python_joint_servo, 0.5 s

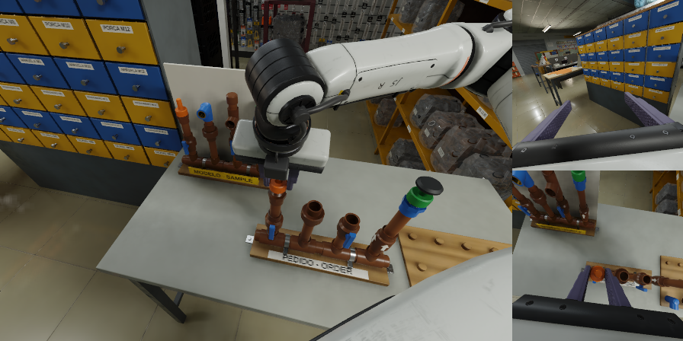R joints 103 43 -92 130 -97 101 121, 401 -197 275, 30 -22 -93, -59 -81 0, 35. L joints -38 21 40 134 -141 29 1, 416 485 243, 96 20 -21, 21 -98 0, 128. Torso joints 395. Base. Head -24 45. Camera 144 -33 607, 65 -29 -71, -41 -91 0
right.servo_j([1.806, 0.753, -1.606, 2.262, -1.684, 1.757, 2.111])
right.gripper.move(0.035)
left.servo_j([-0.665, 0.360, 0.695, 2.330, -2.462, 0.510, 0.011])
left.gripper.move(0.128)
torso.move(0.395)
base.move(0.000, 0.000, 0.000)
head.move(-0.417, 0.786)

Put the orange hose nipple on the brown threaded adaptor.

right.servo_j([1.777, 0.753, -1.631, 2.274, -1.736, 1.742, 2.126])
right.gripper.move(0.057)
head.move(-0.415, 0.785)
